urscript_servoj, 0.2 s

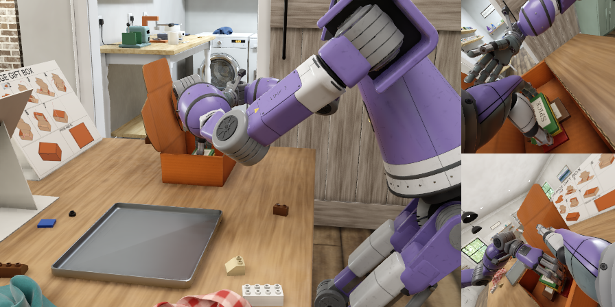R joints 40 44 -1 76 126 -85 -8, 448 -254 934, -38 91 -20, 92 39 7, 28, tips 56 104 74, 27 143 97, 4 151 103, -17 144 99. L joints 73 -1 -55 78 56 -72 -32, 464 -171 832, 1 -2 -100, -4 100 -2, 84, tips 15 4 124, 21 -95 125, 4 -96 125, -13 -96 122. Torso joints 416. Base. Camera 129 1193 1248, 18 -94 -29, -98 -19 1
servoj([0.6963, 0.7640, -0.0147, 1.3198, 2.1997, -1.4803, -0.1383]) # right
rq_move(180) # right
set_thumb([0.056, 0.104, 0.074]) # right
set_index([0.027, 0.143, 0.097]) # right
set_middle([0.004, 0.151, 0.103]) # right
set_ring([-0.017, 0.144, 0.099]) # right
servoj([1.2706, -0.0127, -0.9589, 1.3651, 0.9799, -1.2589, -0.5501]) # left
rq_move(31) # left
set_thumb([0.015, 0.004, 0.124]) # left
set_index([0.021, -0.095, 0.125]) # left
set_middle([0.004, -0.096, 0.125]) # left
set_ring([-0.013, -0.096, 0.122]) # left
set_torso([0.416])
set_base([0.000, 0.000, 0.0000])

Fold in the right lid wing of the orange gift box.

servoj([0.7677, 0.7525, -0.0545, 1.2557, 2.1805, -1.5127, -0.1481]) # right
rq_move(178) # right
set_middle([0.004, 0.152, 0.102]) # right
set_ring([-0.018, 0.145, 0.097]) # right
servoj([1.2665, -0.0123, -0.9597, 1.3586, 0.9811, -1.2548, -0.5559]) # left
rq_move(71) # left
set_thumb([0.015, -0.019, 0.126]) # left
set_index([0.020, -0.085, 0.127]) # left
set_middle([0.004, -0.090, 0.125]) # left
set_ring([-0.012, -0.092, 0.123]) # left
